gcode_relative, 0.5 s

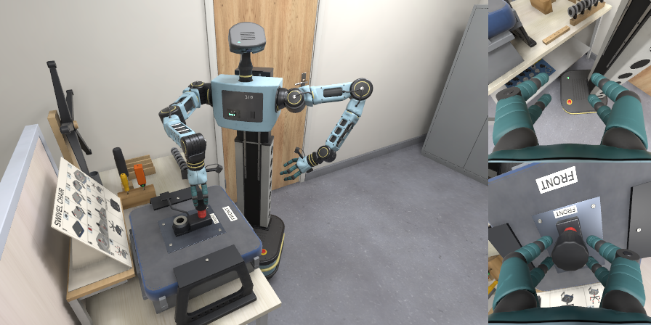R 572 -29 989, 0 0 -100, 88 48 0, 48, tips 19 -32 131, 19 32 131, -19 32 131, -19 -32 131. L 146 230 872, -5 -80 -60, -100 7 0, 59, tips 19 38 131, 19 -37 131, -19 -37 131, -19 37 131. Base. Camera 1299 366 1635, -81 -25 -52, -28 96 -2

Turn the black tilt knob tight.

T1 G91 G1 X0.0 Y0.0 Z0.0 A0.0 B0.0 C0.0 S35.0
T1 M100 (thumb) -0.2 8.6 -1.0
T1 M100 (index) 0.0 -11.8 -2.0
T1 M100 (middle) 0.0 -12.4 -2.0
T1 M100 (ring) 0.0 12.0 -2.0
T2 G91 G1 X0.0 Y0.0 Z0.0 A0.0 B0.0 C0.0 S60.1
